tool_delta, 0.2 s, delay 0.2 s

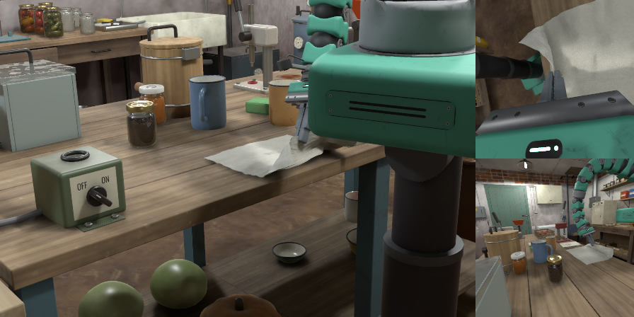R 124 376 1282, -29 84 -47, -64 19 74, 2. Camera 432, -1 31 95, 100 3 0

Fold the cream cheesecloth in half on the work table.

R510581494506501504498
